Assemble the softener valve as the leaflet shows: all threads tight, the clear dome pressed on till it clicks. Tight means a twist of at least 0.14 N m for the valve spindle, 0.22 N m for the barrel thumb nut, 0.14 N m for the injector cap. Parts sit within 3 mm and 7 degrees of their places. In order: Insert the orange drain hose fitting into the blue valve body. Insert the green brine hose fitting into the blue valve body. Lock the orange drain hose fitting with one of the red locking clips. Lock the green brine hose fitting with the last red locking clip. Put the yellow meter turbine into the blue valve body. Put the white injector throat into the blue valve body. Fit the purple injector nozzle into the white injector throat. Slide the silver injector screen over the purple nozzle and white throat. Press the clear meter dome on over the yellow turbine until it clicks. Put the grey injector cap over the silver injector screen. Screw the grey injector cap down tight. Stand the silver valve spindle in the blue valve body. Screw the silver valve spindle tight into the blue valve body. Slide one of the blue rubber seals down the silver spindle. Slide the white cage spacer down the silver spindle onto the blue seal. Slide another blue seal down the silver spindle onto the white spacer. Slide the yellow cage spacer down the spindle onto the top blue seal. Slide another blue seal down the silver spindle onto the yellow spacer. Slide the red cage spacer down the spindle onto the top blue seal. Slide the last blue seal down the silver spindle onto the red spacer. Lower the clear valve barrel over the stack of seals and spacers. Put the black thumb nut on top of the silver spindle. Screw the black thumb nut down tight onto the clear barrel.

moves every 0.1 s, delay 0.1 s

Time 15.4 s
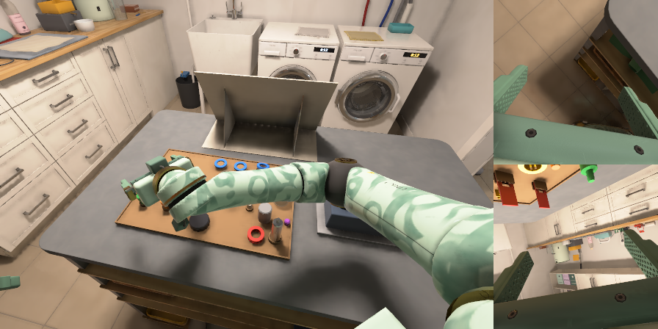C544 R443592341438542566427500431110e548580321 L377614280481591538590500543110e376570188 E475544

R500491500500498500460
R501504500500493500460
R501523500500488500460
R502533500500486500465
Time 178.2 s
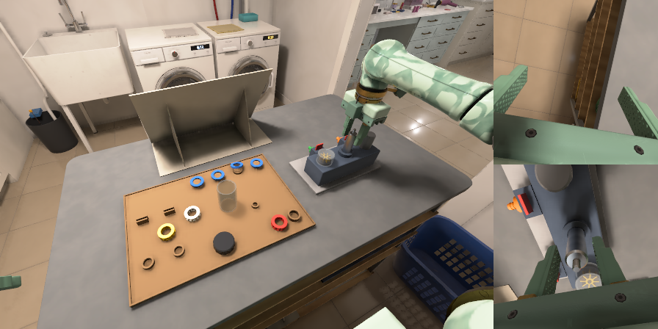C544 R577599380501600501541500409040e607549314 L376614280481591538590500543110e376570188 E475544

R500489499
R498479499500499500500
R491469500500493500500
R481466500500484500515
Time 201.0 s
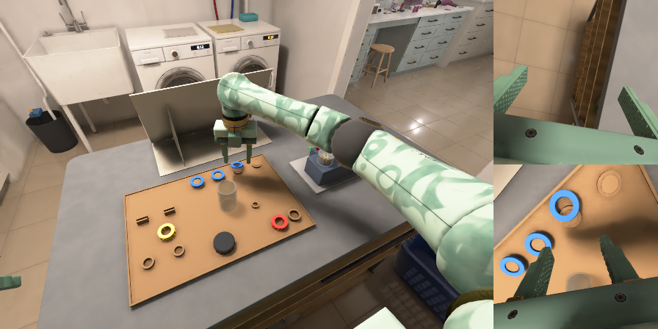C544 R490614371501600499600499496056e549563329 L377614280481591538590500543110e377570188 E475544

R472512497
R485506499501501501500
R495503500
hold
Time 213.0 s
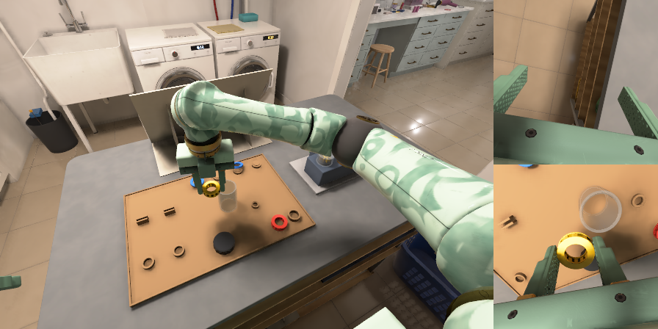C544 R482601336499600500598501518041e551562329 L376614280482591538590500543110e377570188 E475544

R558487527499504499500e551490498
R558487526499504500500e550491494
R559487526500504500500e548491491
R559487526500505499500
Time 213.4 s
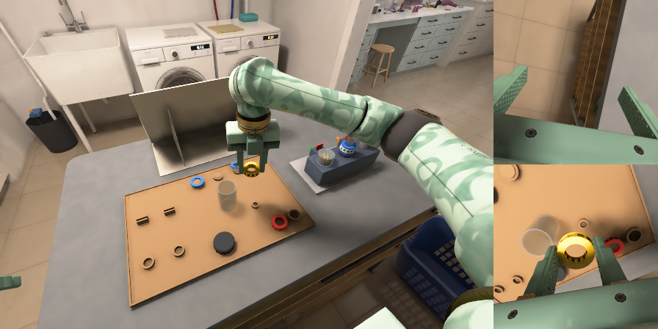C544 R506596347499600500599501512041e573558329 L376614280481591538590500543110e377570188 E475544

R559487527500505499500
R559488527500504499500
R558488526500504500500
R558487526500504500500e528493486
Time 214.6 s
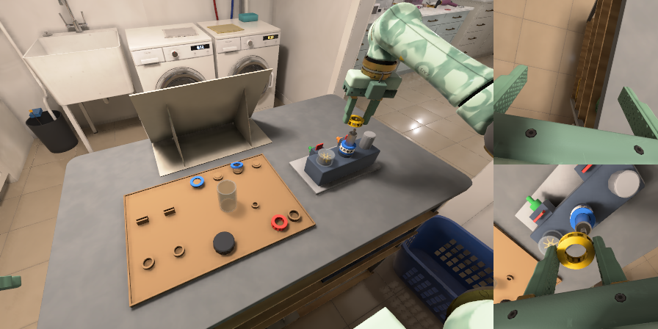C544 R575583380499600500600501495041e604548316 L376614280481591538590500543110e376570188 E475544

R502511501
R500504500500500499500
hold
hold
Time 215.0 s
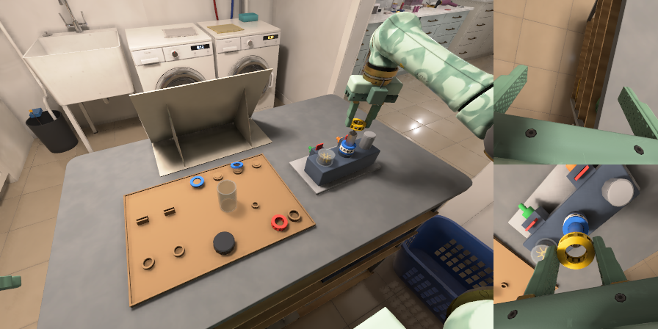C544 R577587380500600500600500495041e605550315 L377614280481591538590500543110e376570188 E475544

R499505499
R499510499
R500512499500500499500
R500512499
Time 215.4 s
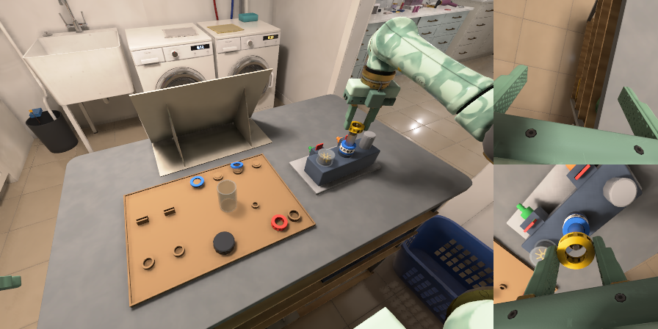C544 R577590380500600500600500495041e605550315 L377614280481591538590500543110e376570188 E475544

R500512500
R500514500
R500516500
R500517499
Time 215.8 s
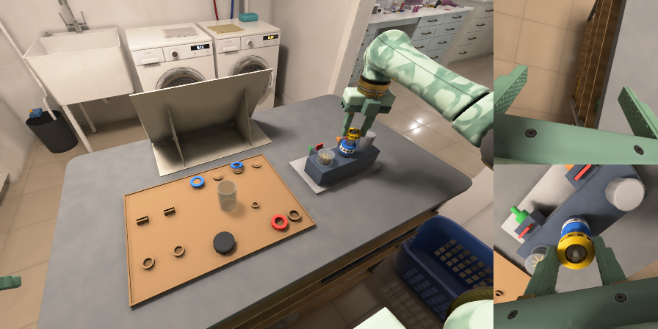C544 R576595380501600500600499495041e605552315 L377614280481591538590500543110e376570188 E475544

R500514499
R500510499
R500507500
R500506500
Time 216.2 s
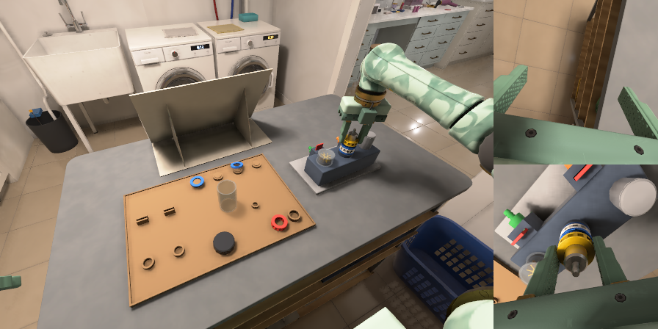C544 R576601380500600500600500495041e605554314 L377614280481591538590500543110e376570188 E475544

hold
hold
hold
hold
R500500500500500500515
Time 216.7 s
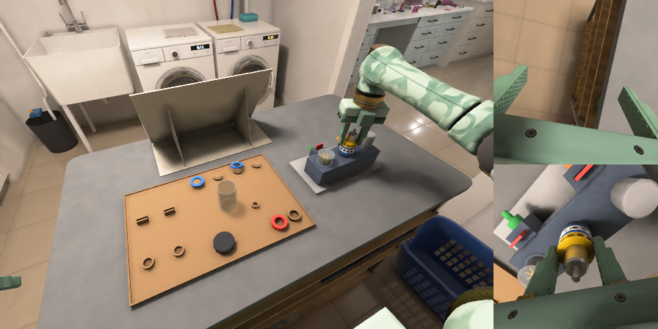C544 R576602380500600500600500495041e605555314 L376614280481591538590500543110e376570188 E475544

hold
hold
hold
R500494499
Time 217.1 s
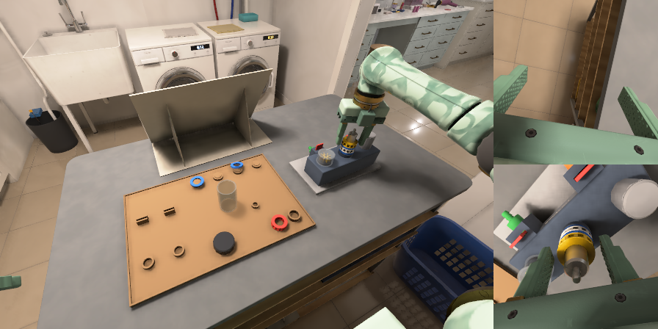C544 R576602380500600500600500495056e605555314 L377614280481591538590500543110e376570188 E475544

R500484499
R499471499
R497459499
R486459498499501500500
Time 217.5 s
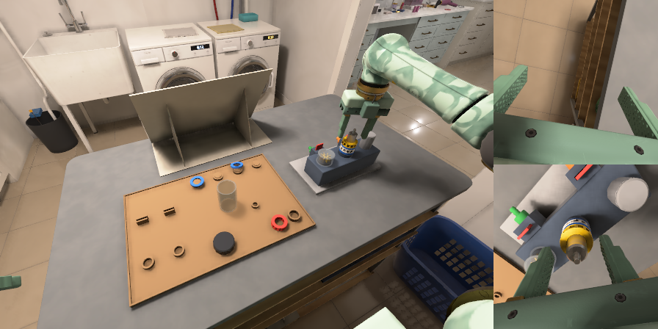C544 R576594380501600500600500495056e605553314 L376614280481591538590500543110e376570188 E475544

R468469495
R452488493
R444506492e478508514
R441518492
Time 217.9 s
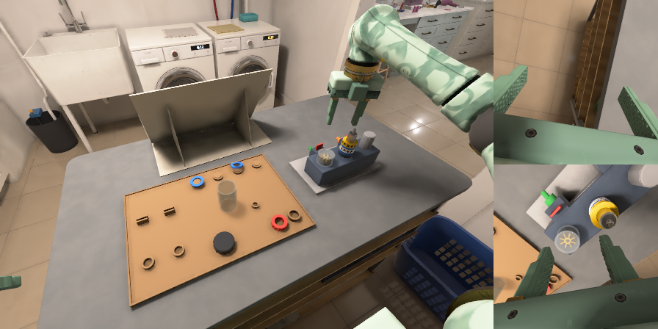C544 R561584378501600500600499494056e601548319 L377614280481591538590500543110e377570188 E475544

R440522491500501500500
R440521491
R440521491
R440521491
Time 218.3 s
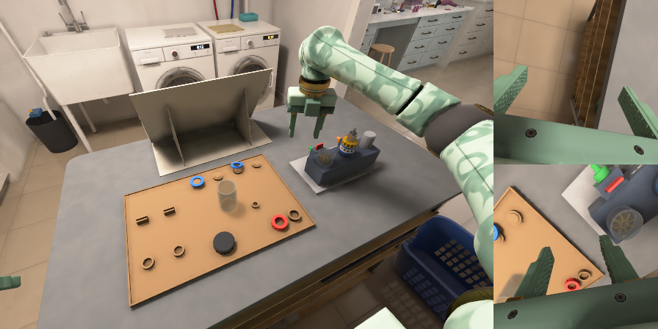C544 R536593374501600500600499493056e589553325 L377614280481591538590500543110e376570188 E475544

R440522491500501501500e458516509
R440522491e455516507
R440521491e453514505
R440521491e451513502
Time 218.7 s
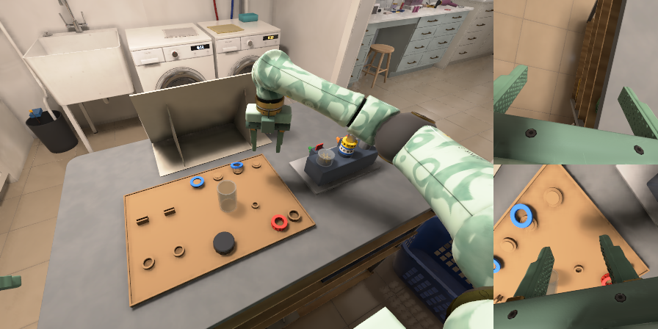C544 R511602371501600499600499492056e571560329 L376614281481591538590500543110e376570188 E475544

R440521491
R441522491501501500500
R440522492
R442521492
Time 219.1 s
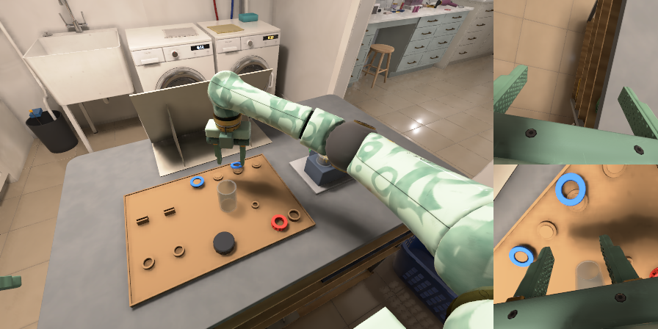C544 R485612367501600499600499491056e549564329 L376614281481591538590500543110e376570188 E475544

R446519493501500501500
R457515494
R470510496
R484506498
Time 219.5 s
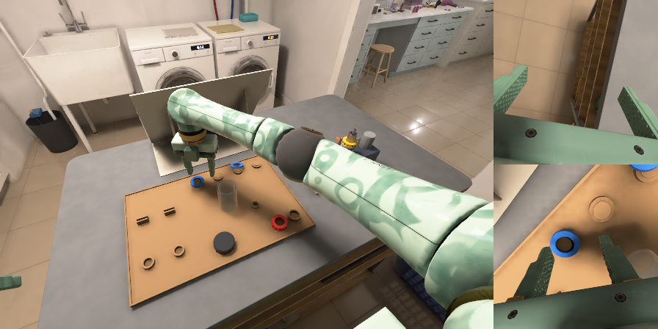C544 R465619363501600499600499491056e525563322 L377614281481591538590500543110e377570188 E475544

R494502500
hold
hold
hold
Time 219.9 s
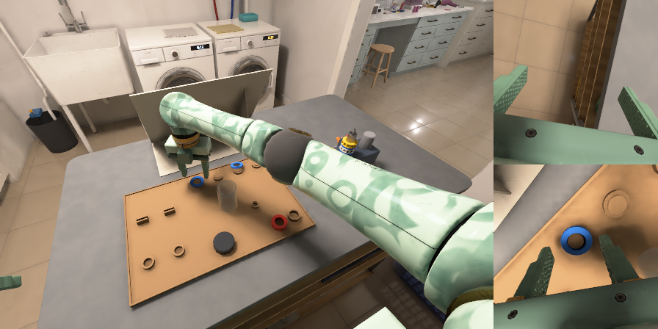C544 R462620363500600500600500491056e520562320 L376614281481591538590500543110e377570188 E475544

hold
R500506499
R500513498501501500500
R501516498
R501513499
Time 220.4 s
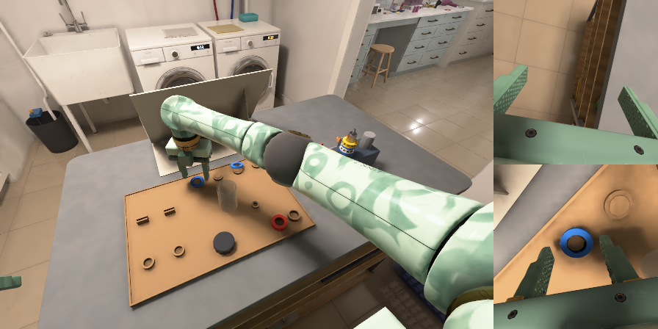C544 R462623363500600500600500490056e520563319 L376614281481591538590500543110e377570188 E475544

R500508499
R500502500500499501478
R500500500
R501500500500500500500
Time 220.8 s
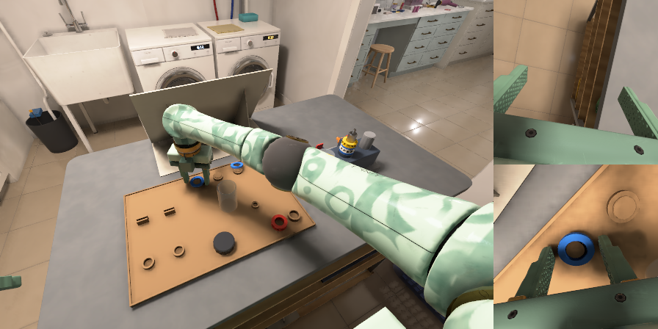C544 R462627363500600500600500490042e519565319 L377614281481591538590500543110e377570188 E475544

R500499499
R500498499500500500492
R500490500
R503482500500501500500
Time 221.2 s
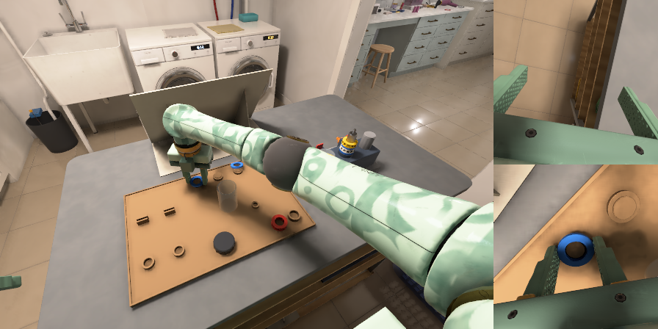C544 R462626362500600500600500490041e520565319 L377614281481591538590500543110e377570188 E475544

R518475502500503500500
R536474504499506500500
R552475507499508500500
R561477508499510500500
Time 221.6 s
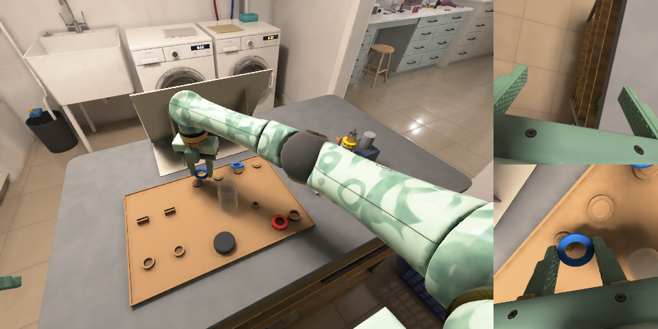C544 R469617364500600501599501486041e530565324 L377615281482591538590500543110e377570188 E475544

R565479508499511499500
R565480508498511499500
R564479509498511500500
R564479509499511500500
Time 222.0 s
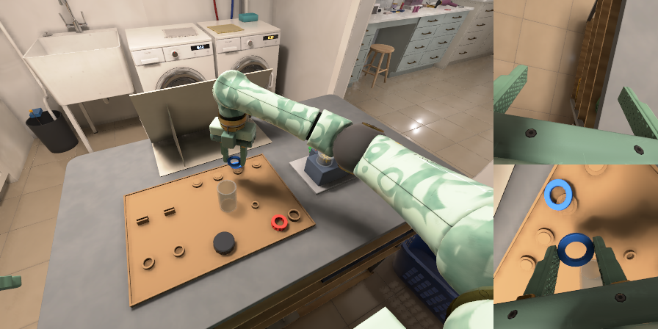C544 R495608367500600501596501472041e556564329 L376614281482591538590500543110e377570188 E475544

R565478509499510499500
R565478508499510499500
R565479509499511500500
R565479509499511500500
